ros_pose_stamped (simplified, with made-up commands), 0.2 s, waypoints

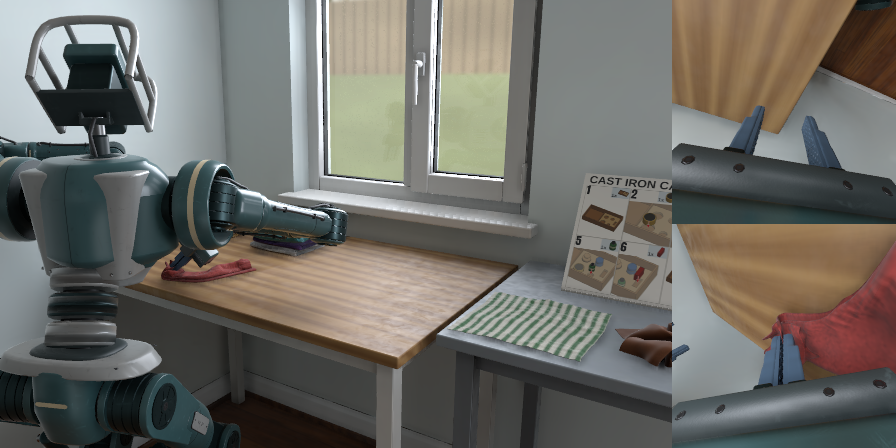R 379 26 793, 15 72 -68, -12 -67 -73, 2. L 431 254 885, 8 26 -96, -96 27 -1, 47. Base. Camera -1077 -688 1291, 95 18 -24, 18 -98 -1
right_pose: {position: {x: 0.3794, y: 0.0262, z: 0.7931}, orientation: {x: -0.913, y: 0.087, z: -0.043, w: 0.397}}
right_gripper: {position: 0.0020}
left_pose: {position: {x: 0.4306, y: 0.2541, z: 0.8849}, orientation: {x: -0.599, y: 0.789, z: 0.079, w: 0.110}}
left_gripper: {position: 0.0469}
base: {forward: 0.0000, left: 0.0000, turn_left: 0.000}

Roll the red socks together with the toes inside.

right_pose: {position: {x: 0.3788, y: 0.0233, z: 0.7931}, orientation: {x: -0.913, y: 0.089, z: -0.039, w: 0.397}}
right_gripper: {position: 0.0170}
left_pose: {position: {x: 0.4307, y: 0.2542, z: 0.8850}, orientation: {x: -0.599, y: 0.789, z: 0.079, w: 0.110}}
base: {forward: 0.0001, left: -0.0001, turn_left: 0.000}
